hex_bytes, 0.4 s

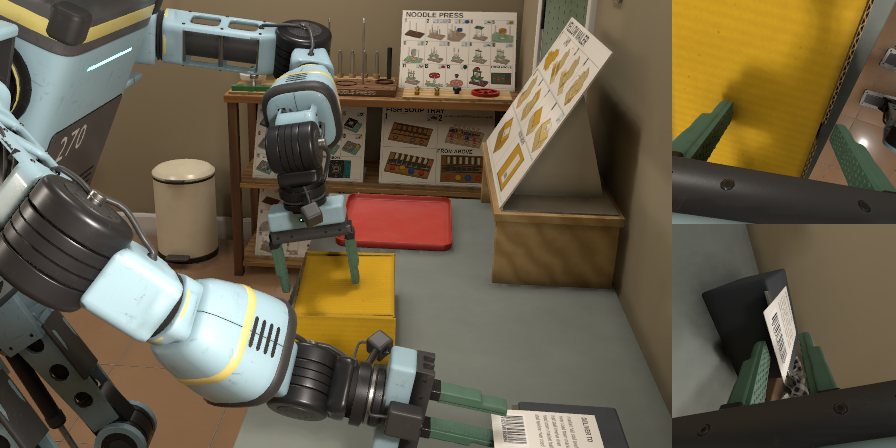R 171 526 771, 98 17 -11, 17 -99 -1, 30. L -21 535 1154, 18 98 -1, -98 18 6, 95. Base. Camera 610, 0 36 93, 100 -1 0

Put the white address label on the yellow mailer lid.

805800803800800800FFF80080080080080080022F800800800
